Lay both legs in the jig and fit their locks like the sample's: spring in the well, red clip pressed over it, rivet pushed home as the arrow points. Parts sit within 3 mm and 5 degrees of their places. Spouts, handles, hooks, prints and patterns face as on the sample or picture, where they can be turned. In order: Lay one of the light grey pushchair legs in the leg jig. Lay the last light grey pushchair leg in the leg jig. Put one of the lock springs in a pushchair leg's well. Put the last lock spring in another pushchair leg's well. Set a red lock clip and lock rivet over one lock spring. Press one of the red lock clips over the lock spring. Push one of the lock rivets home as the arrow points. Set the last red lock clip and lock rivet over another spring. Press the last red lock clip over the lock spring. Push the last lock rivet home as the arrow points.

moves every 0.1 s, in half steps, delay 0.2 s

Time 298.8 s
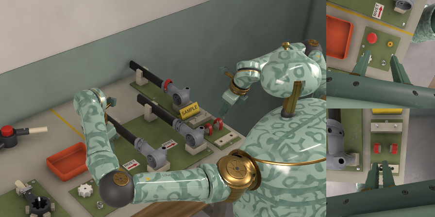C536 R555786645473595516551500586010e631734677 L464773570517597519574500433045e480737493

R398502480502490502500
R402506480502492502500
R415508485500492502500
R431510489500494502500
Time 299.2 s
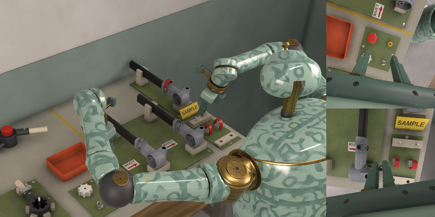C536 R534786641472595515545499589010e612734671 L464773570517597519574500433045e480737493

R455508492
R475508494502498502500
R490504498
hold
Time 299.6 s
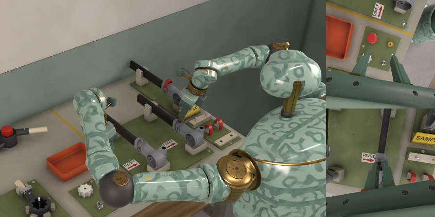C536 R523787639471595514542500591010e603736667 L464773570517597519574500433045e480737493

hold
hold
R500502500
R500504498
R502508498
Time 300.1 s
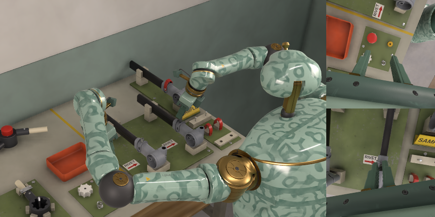C536 R522788639470594514542500591010e603736667 L464773570517597519574500433045e480737493

R502510498
R502510500
R500510500
R500510498
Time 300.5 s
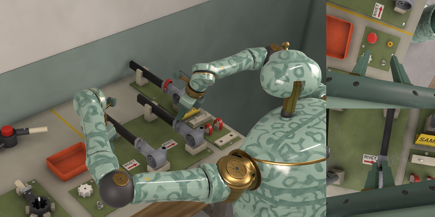C536 R523790639470594514542500591010e603737667 L464773570517597519574500433045e480737493

R500510498
R502506500
R502502500
hold
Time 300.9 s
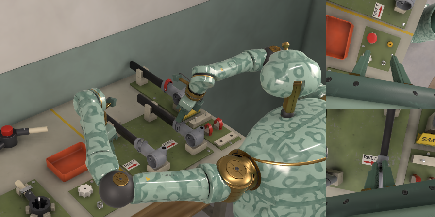C536 R522792639470594514542500591010e603738668 L464773570517597519574500433045e480737493

hold
R500500498500500500515
hold
hold
R502500500
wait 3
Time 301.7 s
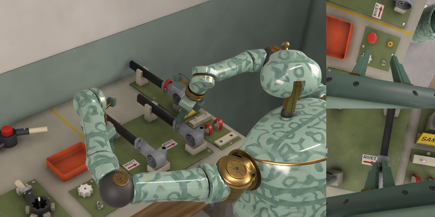C536 R523792639470594514542500591025e603738668 L464773570517597519574500433045e480737493

hold
R500496500
R500490500
R506480501 L502498500
R513470507 L504498501
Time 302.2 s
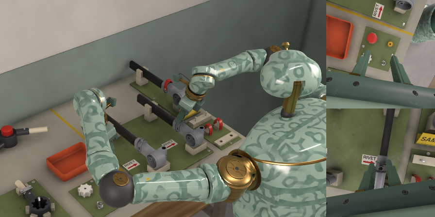C536 R522791639470594514542500591025e603738668 L464773570517597519574500433045e480737493

R525464518 L510498510499504504479
R540460531500502500500 L521500525496510507500
R558464544 L535502545495516511500
R572472555500504500500 L548502560495522513500
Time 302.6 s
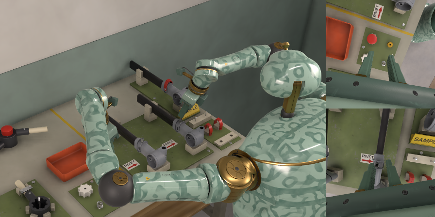C536 R529783644470594514543500590025e608734670 L467773574515597517571501429024e479736496

R579482558500504500500 L558502572492526517500
R584488564500504500500 L562502579492528519500
R586492566 L562502579494530519500
R586492564500504498500 L564502580494530519500
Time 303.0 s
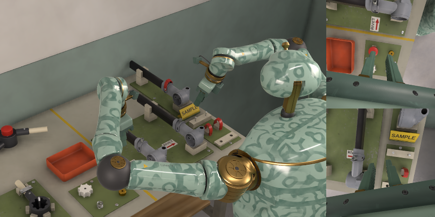C536 R545780657470594515545500589025e627733676 L479774589505599510555505417024e477732510

R585492562500504498500 L564502582492530519500
R583492561500504500500 L563500584492530519500
R584492564500504500500 L565500584492530519500
R584492564500504498500 L565500584494530519500
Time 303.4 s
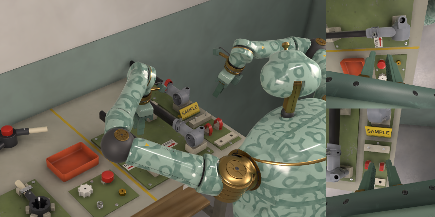C536 R561779669470594516547500588025e648734678 L491774604494600504537506407024e479727531

R584492564500504498500 L564500582494530519500
R583492561500504500500 L562500581494530519500
R583492561500504500500 L562502581494530519500
R584492564500504500500 L562502581494530519500
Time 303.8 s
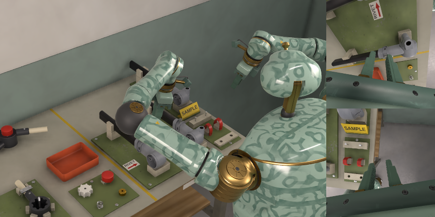C536 R578777682471594516549500587025e667737674 L504775622481598501515504401024e488721554

R579492560500504498500 L557504576496528520500
R569492550 L552508571500528520500
R551494538500502500500 L549512564503528523500
R534496524500502500500 L544516559507528526500
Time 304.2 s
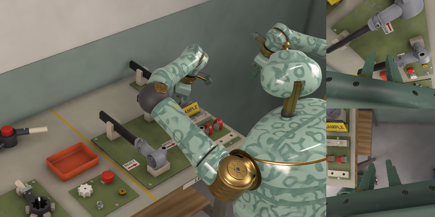C536 R595775695471594517551500586025e680740669 L517776639467594503494501400024e503719572

R520498513 L541518556509528526500
R509498506 L541520554509526526500
L542520552509526526500
L540518552509526524500
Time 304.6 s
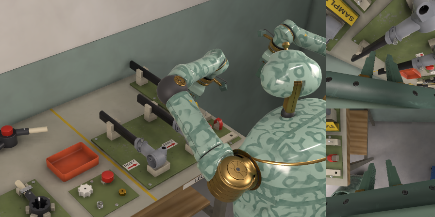C536 R600775699471594517552500586025e683741667 L527780652449585517472502404024e516719582

L536522549509524523500e543524530
Re502494500 L532528542508520520500
L526538532507516516500
L520546521506512511500
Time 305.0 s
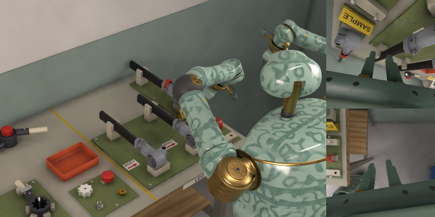C536 R600775699471594517552500586025e683741667 L535786662440575530456501410024e526724588

L515552514502510509500
L508548510501506506500
L505536505501504504500
L504524501
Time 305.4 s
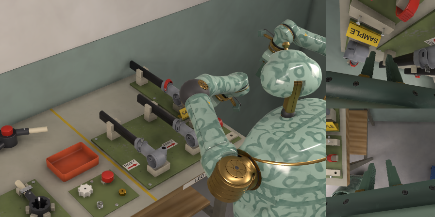C536 R600775699472594517552500586025e683740667 L538796665438570535451499413024e531730592

L502512500502502500500
hold
hold
hold
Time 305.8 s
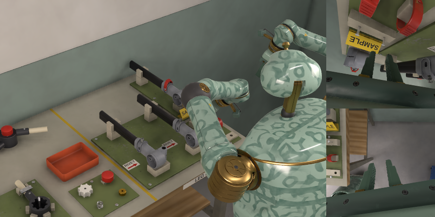C536 R600775699471594517552500586025e683740667 L538799665438570536450500414024e531733592

L500502498
L500506498
L500512500
L500516500
L500520498
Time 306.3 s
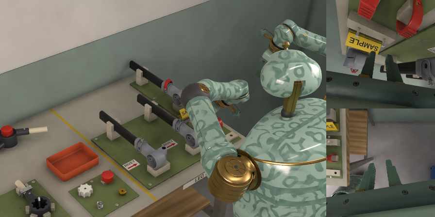C536 R600775699471594517552500586025e683740667 L538801666438570536450500414024e531733593

L500518498
L500514500500500502500
L500508500
hold
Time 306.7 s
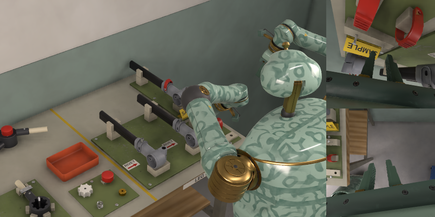C536 R600775699471594517552500586025e683740667 L538804665438569536450500413024e532736593

hold
L500500498500500500476
hold
hold
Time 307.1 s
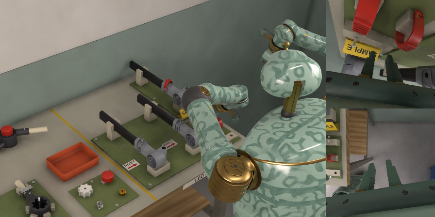C536 R600775699471594517552500586025e683740667 L538805665437569536450499414019e532736593

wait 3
L500494500
L500488500
L500478498e493492496
L500468498
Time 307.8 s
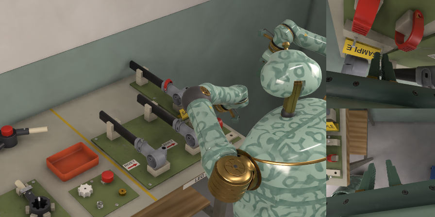C536 R600775699471594517552500586025e683740667 L538804666437569536450499414006e532736593

L497452495500498498500
L493440492499496496500
L487434485498492491500
L482434478496488489500
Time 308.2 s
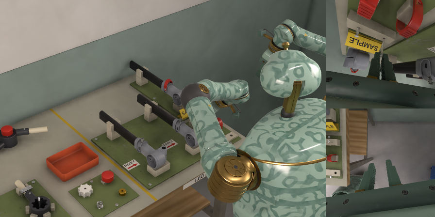C536 R600775699471594517552500586025e683740667 L537795665438570535451500413006e530730592

L474444468495482485500
L470458459494478480500
R497498495500502500500 L465472453493476476500
R490498490500502500508 L464482451493476474500
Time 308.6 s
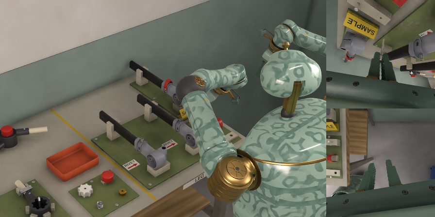C536 R600775699471594517552500586025e683740667 L532783659443578526462502408006e524722587

R477502476500504500500 L462486449493474474500
R463504463500506500500 L462486449491474474500
R446508447500508500500 L464486451491474474500e450504466
R432512436500510500500 L468488452494474472500
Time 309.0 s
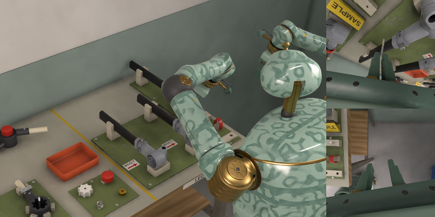C536 R595775694472594518554500584033e680740669 L524780648455589512479503402006e513719580

R425514430500510500500 L471494457498476473500
R424516428500510500500 L475498464502478474500
R424516428500510500500e417484525 L482504471504478472500
R424518428500512500500e409484521 L486508479508480471500
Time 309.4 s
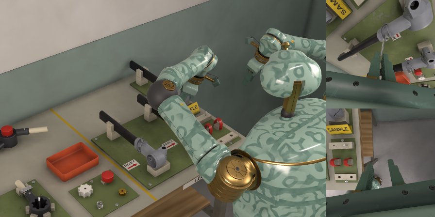C536 R582778682474594520560500580033e667737674 L519778640470595504496503400006e502722572

R426518428500512500500e402488515 L488510481511480470500
R426518426500512502500e400490509 L488510481511480470500
R431520434500510502500e403498503 L488510481511480470500
R439528442500508500500 L490510481510480472500
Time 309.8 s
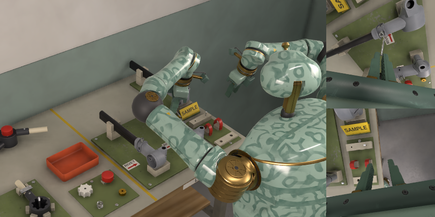C536 R566782667476594522566499575033e646734678 L516780636491599507512508401006e492729563

R449542452500508500500 L487512483510480472500
R460548460500506502500 L489508483511480470500
R472554469500504502500 L490508481511480470500
R482550480500504500500 L490508481512480472500
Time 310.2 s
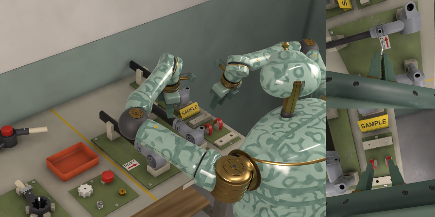C536 R553791654477594524571499570033e629737677 L513783632514598516531511406006e484738554

R490538488 L487510483512480472500
R493522492 L487508483511480470500
R498510498 L487506483511480470500
R500504498 L487506483511480470500
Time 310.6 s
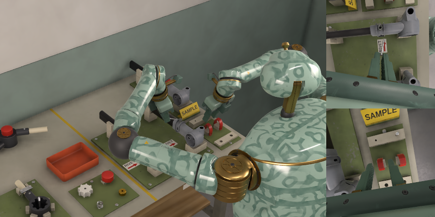C536 R550800651478594524573499569033e624742677 L510785628531591527547510412006e479748543

L487508483511480470500
L487508485510482472500
L489506485510484474500
L490504488509486477500
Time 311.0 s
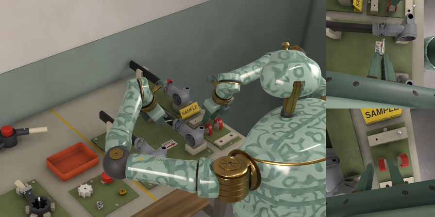C536 R550800651478594524573499569033e624742677 L507786625545580540561505421006e477757532

L494502490505490485500
L495500495504494491500
hold
L500500498500498498500
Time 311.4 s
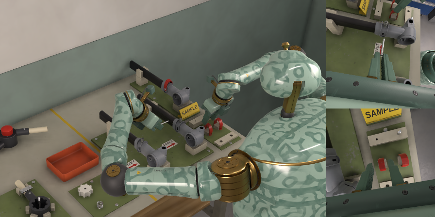C536 R550800651478594524573499569033e624742677 L505787623551573546567501426006e477762526

hold
hold
R500504500
R502510500
